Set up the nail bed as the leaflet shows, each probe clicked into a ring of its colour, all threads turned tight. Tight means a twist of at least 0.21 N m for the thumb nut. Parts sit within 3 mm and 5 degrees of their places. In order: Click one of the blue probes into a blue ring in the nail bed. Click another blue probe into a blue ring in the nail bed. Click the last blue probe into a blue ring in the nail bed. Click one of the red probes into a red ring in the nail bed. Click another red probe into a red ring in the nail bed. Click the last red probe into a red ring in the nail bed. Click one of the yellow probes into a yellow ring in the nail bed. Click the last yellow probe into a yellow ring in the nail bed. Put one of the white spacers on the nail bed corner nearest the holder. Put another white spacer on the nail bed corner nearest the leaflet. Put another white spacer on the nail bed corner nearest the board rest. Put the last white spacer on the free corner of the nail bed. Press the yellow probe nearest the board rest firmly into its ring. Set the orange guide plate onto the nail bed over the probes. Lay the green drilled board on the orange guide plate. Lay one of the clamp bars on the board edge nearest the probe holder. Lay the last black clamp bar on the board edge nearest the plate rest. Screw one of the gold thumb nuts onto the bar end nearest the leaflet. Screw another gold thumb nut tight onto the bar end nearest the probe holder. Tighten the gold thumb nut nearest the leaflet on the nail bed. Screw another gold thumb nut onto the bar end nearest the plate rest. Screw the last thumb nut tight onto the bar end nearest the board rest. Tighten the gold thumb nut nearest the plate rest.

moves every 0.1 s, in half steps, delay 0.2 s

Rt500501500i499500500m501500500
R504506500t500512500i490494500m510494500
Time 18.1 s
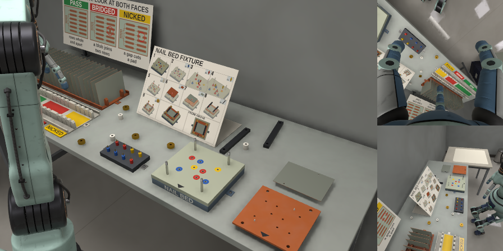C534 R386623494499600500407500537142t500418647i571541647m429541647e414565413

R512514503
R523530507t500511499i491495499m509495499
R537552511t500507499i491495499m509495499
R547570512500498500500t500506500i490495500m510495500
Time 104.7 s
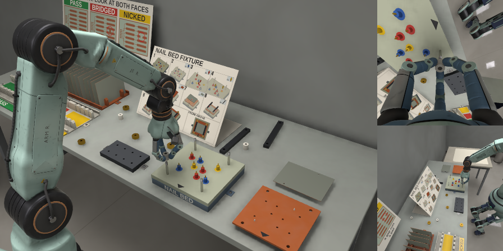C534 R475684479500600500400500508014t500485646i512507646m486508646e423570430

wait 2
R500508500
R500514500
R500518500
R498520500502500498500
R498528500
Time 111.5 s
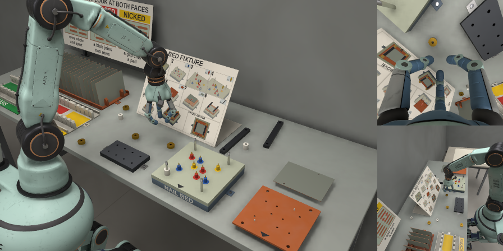C534 R467683532501600501406501534031t500477646i521512646m480512646e405570496

R433520566
R433520568500498502500
R433520568
R433520570
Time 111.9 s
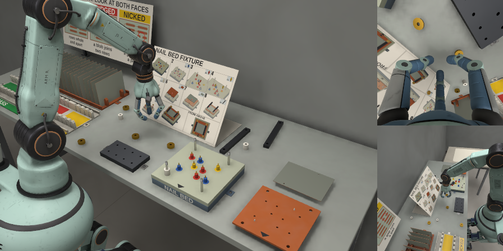C534 R455686545502600500406501534031t500477646i521512646m480512646e403570498

R433520568
R433520570
R433522570
R433522570
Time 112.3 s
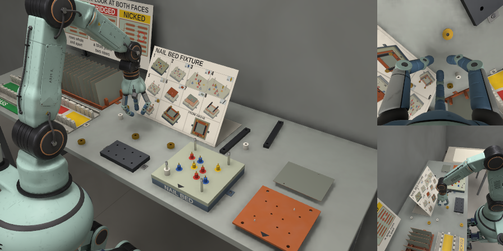C534 R440690559501600500406501533031t500477646i521512646m480512646e403572504

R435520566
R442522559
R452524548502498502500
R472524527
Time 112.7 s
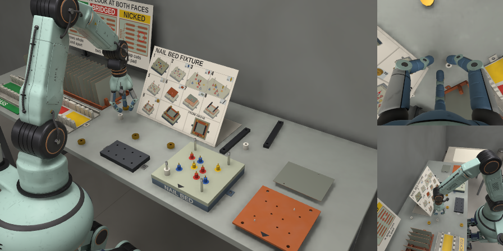C534 R426695575501600500406501533031t500477646i521512646m480512646e403575513

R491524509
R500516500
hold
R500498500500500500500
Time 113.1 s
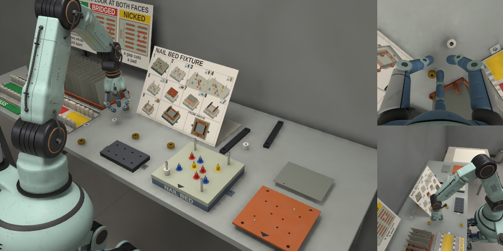C534 R419700582500600500405500532031t500477646i521512646m480512646e402579520

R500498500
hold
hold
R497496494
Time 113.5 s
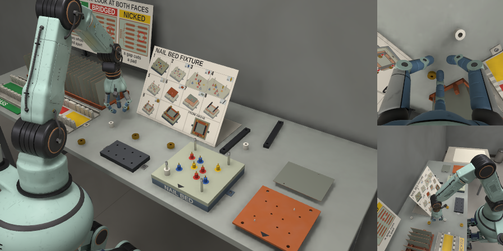C534 R419701581500600500405500532031t500477646i521512646m480512646e402579520

R492492483
R484488464
R476486449
R473492444
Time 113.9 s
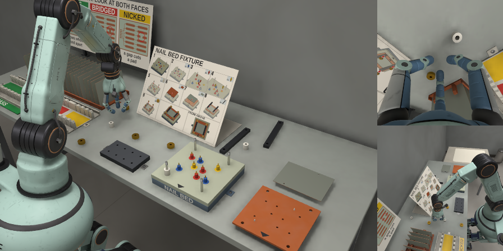C534 R418700579500600500405500532031t500477646i521512646m480512646e402578518

R476500453
R487512472
R497518492
R500514500
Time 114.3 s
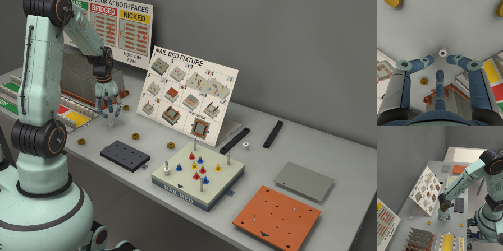C534 R412699568500600501405500532031t500477646i521512646m480512646e399573510

hold
hold
hold
hold
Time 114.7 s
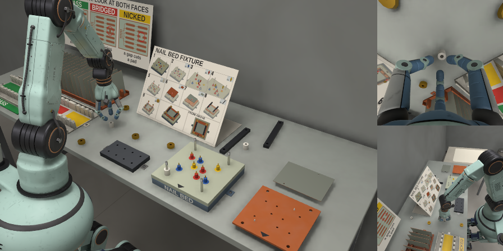C534 R412701568500600500405500532031t500477646i521512646m480512646e399574511

R499510496
R497520492
R497530492
R497534494
R498530498
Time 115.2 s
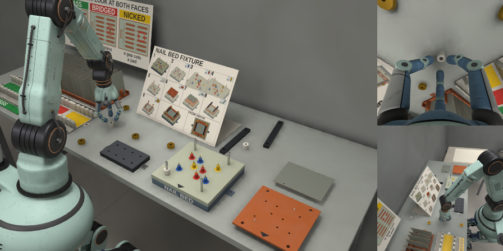C534 R412703567500600500405500532031t500477646i521512646m480512646e400574512

R498524500
R500512500500502500500
R500504500
hold
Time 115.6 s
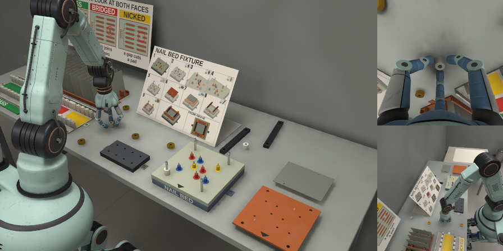C534 R411710566500600500405500532031t500477646i521512646m480512646e401576516

hold
Rt500504500i496498500m503498500
hold
Rt500504500
Rt500504500i496498500m503498500
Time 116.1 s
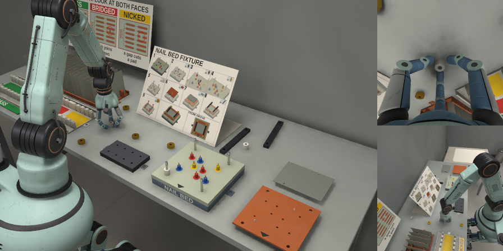C534 R411710566500600500406500533030t500477646i520511646m480511646e401577516

Rt500504500i496498500m503498500
Rt500504500m503498500
Rt500504500i496498500m503498500
Rt500504500i496498500m504498500
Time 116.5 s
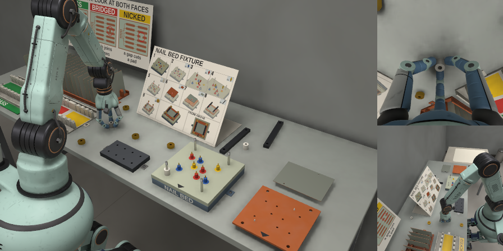C534 R411710566500600500406500533020t500483646i516509646m483509646e401577516

Rt500502499i497498499m503499499
Rt500506497i492495495m508496496
Rt500510494i487492491m513493492
hold
R500498498i487493493
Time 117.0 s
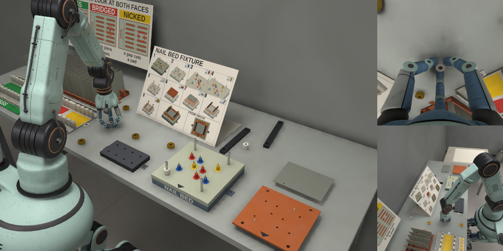C534 R411710566500600500406500533016t500485647i514508647m485508646e401577516

R504488497m511494494
R511478493
R537472476
R564472456
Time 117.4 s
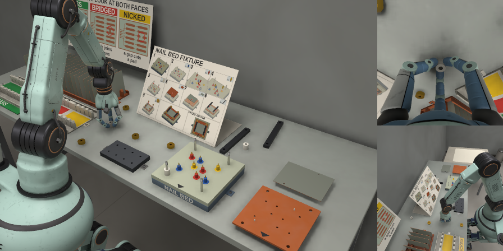C534 R412709566500600500406500533014t500486646i513508646m486508645e401576515

R581472446
R588472440498500500500
R590472441
R588472442
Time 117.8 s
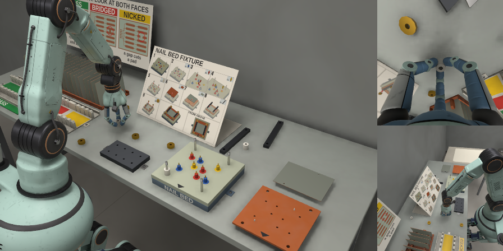C534 R424703558500600500406500533014t500486646i513508646m486508645e402573507

R588472440
R588472440
R590472441
R590472443
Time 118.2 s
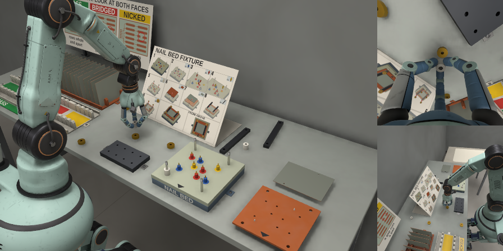C534 R443697545499600500406499533014t500486646i513508646m486508645e403571500

R588472440
R588472440498500500500
R588472440
R590474441
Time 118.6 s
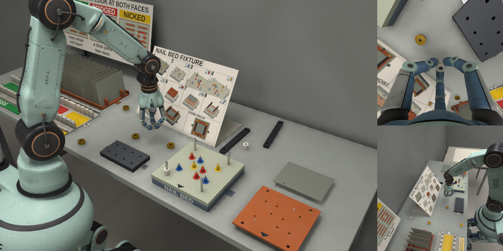C534 R462690532500600500406499533014t500486646i513508646m486508645e407571497

R590474441
R588474442
R586478444
R577486449
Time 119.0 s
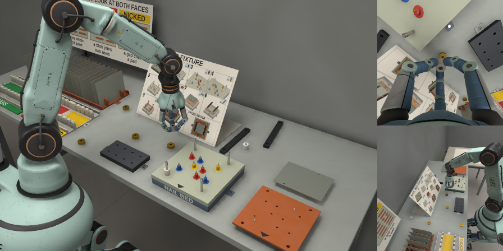C534 R481684519499600500406499533014t500486646i513508646m486508645e414573496

R548506468
R520522486
R502518498
hold
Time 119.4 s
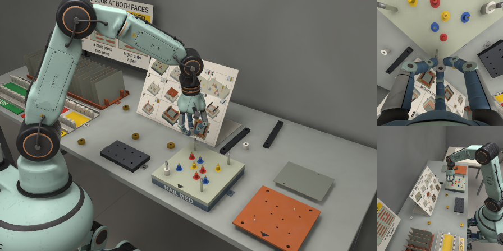C534 R497682509499600500406499533014t500486646i513508646m486508645e423576495

hold
hold
hold
hold
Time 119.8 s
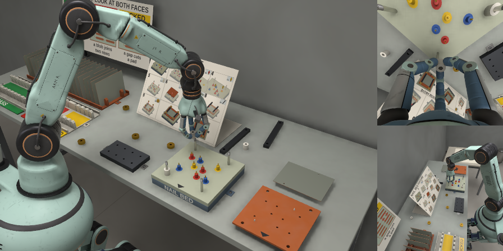C534 R497684508500600500406500533014t500486646i513508646m486508645e424577495

hold
R503504504
R507508509
R509510509498500502500
R507512509
R503514506
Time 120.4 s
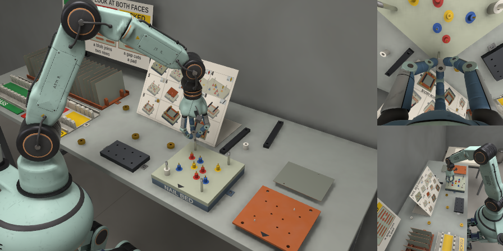C534 R498685509500600500406500533014t500486646i513508646m486508645e425577495

R502518502
R500530500
R500540500
R500546500
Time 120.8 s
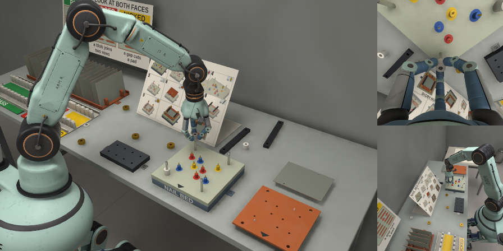C534 R499689510499600499406499533014t500486646i513508646m486508645e427579496

R500544500
R500534500t500508496i487492492m511495494
R500522500
R500510500
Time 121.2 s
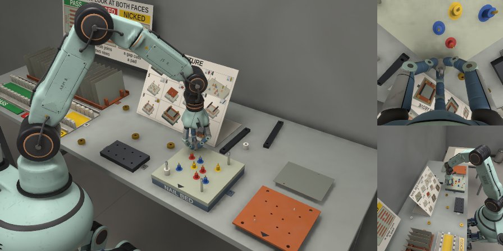C534 R499699510499600499406499533014t500486646i513508646m486508645e432582498

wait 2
Rt500504498i493496496m506497497
Rt500501500i499500500m501500500
Rt500498500i502501500m498501500
Rt500496500i503502500m496502500
Rt500493500i505503500m495503500
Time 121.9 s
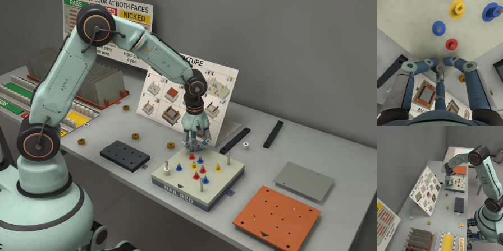C534 R499700510499600499406499533016t500485646i514508646m486508646e433583498

Rt500492500i505503500m494503500
Rt500495501m497502501
hold
R500496500
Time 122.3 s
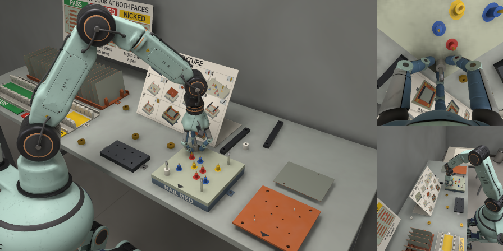C534 R499701510499600499406499533028t500478646i519511646m481511646e433583498

R500490500
R500476500i500500501
R500456500
R513456496500504500500
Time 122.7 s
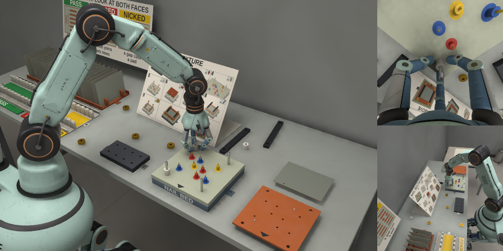C534 R499699510499600499406499533031t500477647i520511646m480512646e433583498

R535474490500512500500
R564496492500518500500
R589516497500524500500
R599524510500526500500
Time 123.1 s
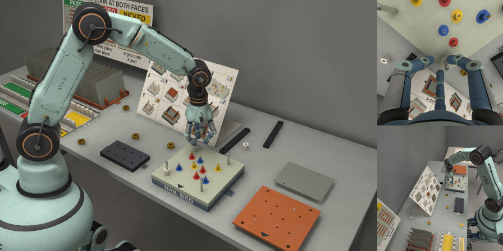C534 R504692509499600499408500538031t500477647i521512647m480512646e431581497

R599524527500526498500
R598520538500526498500
R595518546500526498500
R591518548500524496500
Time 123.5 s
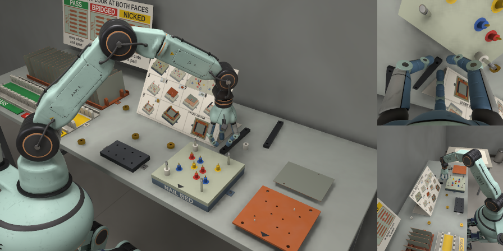C534 R525696512499600499417499555031t500477647i520511647m480512646e446594498

R583518545502524496500
R561520532502518498500
R529526514500508498500
R505522505
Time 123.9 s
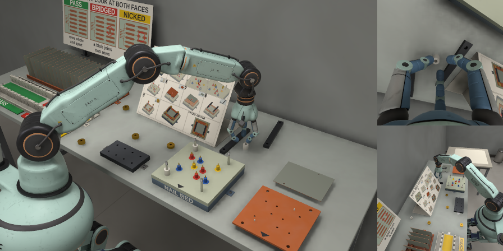C534 R544700522499600500428499569031t500477647i520511647m480512646e461615501

R500510502
R500502500
hold
hold
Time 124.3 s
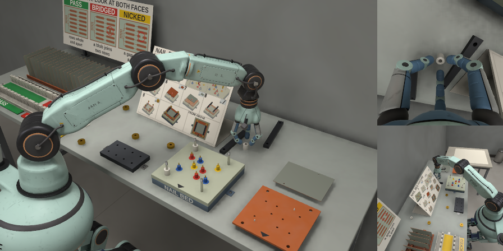C534 R545704523500600499429500571031t500477647i520511647m480512646e464621502

hold
R500506500
R500514500
R500522500502500500500
R500526500
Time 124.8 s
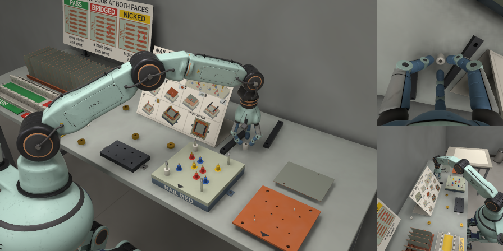C534 R546704523500600500429500571031t500477647i520511647m480512646e464621502

R500522500
R500516502
R500510500
R500504500
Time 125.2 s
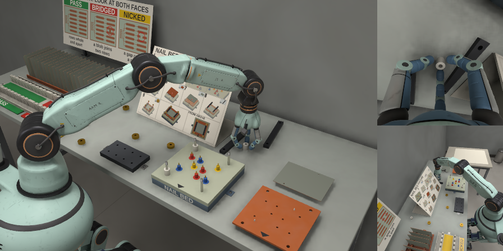C534 R546709523500600500429500571031t500477647i520511647m480512646e465623502

hold
hold
Rt500505500i495497500m504498500
hold
Rt500505500i495497500m504498500
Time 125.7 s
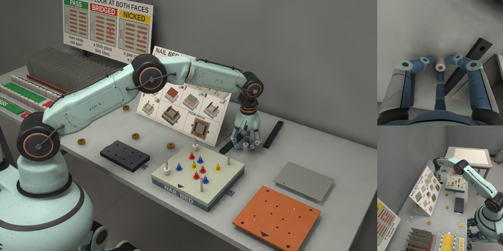C534 R546710523500600500429500571030t500477647i520511647m480512646e465623502

Rt500505500i494497499m504497500
Rt500505500i495497500m504497500
Rt500505500i495497500m504497500
Rt500502499i497498499m502499499
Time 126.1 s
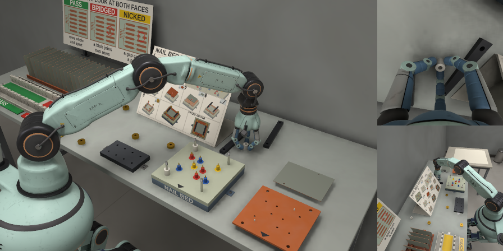C534 R546710523500600500429500571018t500483647i514508647m485509647e465623502

Rt500506497i492495495m508496496
Rt500510494i487492491m513493492
Rt500511494i486492491m514492492
R498494498m513493493
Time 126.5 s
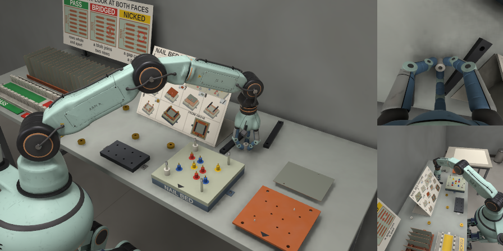C534 R546710523500600500429500571015t500485647i513507647m486508647e465623502

R497480496
R489464478
R473450454
R462442435
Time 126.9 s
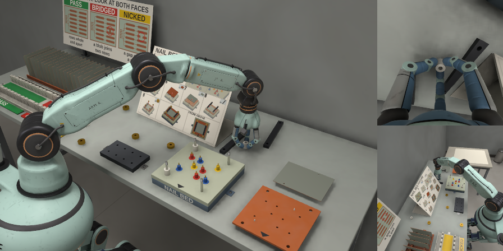C534 R545707522500600500429500571014t500486646i513507646m486508646e464622502

R457438426
R457436424500502500500
R457436422
R457440422
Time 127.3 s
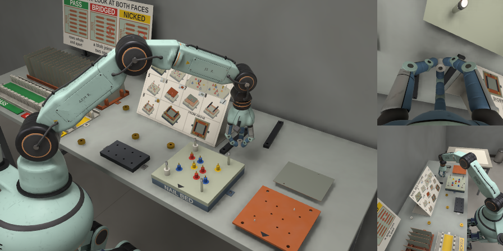C534 R537695508500600501430500571014t500486646i513507646m486508646e457605496

R457446424498500502500
R467468443
R483502472
R497518492
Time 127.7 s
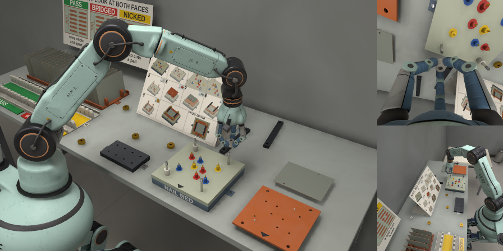C534 R527682491501600501430500572014t500486646i513507646m486508646e446591489

hold
hold
hold
hold
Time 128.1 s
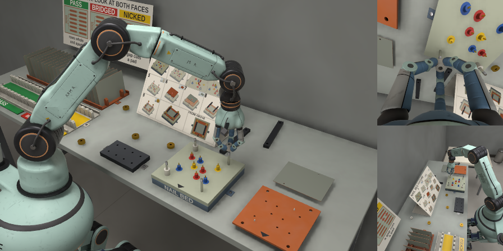C534 R526684489500600500430500571014t500486646i513507646m486508646e445590488

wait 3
R500508498
R502514498502500502500
R502518500
R500520500
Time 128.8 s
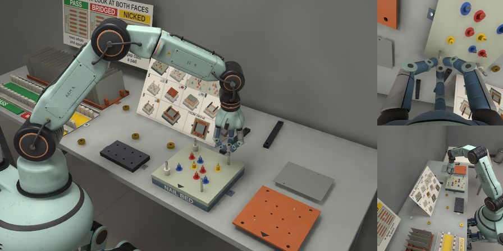C534 R526685489500600500430500571014t500486646i513507646m486508646e445590488

R500528500
R500538500
R500546500
R500548500
